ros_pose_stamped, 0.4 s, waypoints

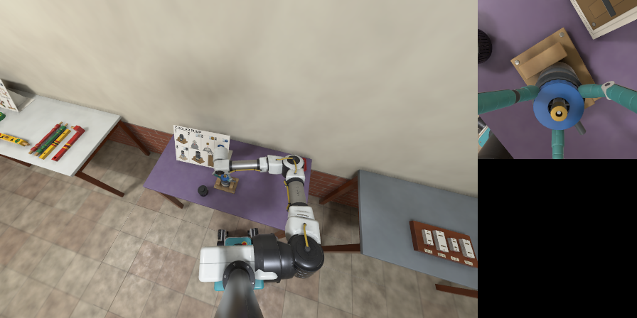R 494 76 142, 0 0 -100, 19 -98 0, 52, tips 0 -30 199, 28 18 199, -29 18 199. Base. Camera 42 -7 1216, 48 -1 -88, -3 -100 0
pose: {position: {x: 0.4936, y: 0.0762, z: 0.1421}, orientation: {x: 0.996, y: 0.094, z: 0.001, w: 0.001}}
gripper: {position: 0.0516}
thumb: {thumb_x: 0.0000, thumb_y: -0.0299, thumb_z: 0.1987}
index: {index_x: 0.0279, index_y: 0.0176, index_z: 0.1992}
middle: {middle_x: -0.0287, middle_y: 0.0175, middle_z: 0.1992}
base: {forward: 0.0000, left: 0.0000, turn_left: 0.000}

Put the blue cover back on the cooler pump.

pose: {position: {x: 0.4936, y: 0.0744, z: 0.1422}, orientation: {x: 0.994, y: 0.106, z: 0.001, w: 0.001}}
gripper: {position: 0.0391}
thumb: {thumb_x: 0.0000, thumb_y: -0.0310, thumb_z: 0.1987}
index: {index_x: 0.0290, index_y: 0.0176, index_z: 0.1993}
middle: {middle_x: -0.0298, middle_y: 0.0176, middle_z: 0.1992}
base: {forward: 0.0001, left: 0.0000, turn_left: 0.000}
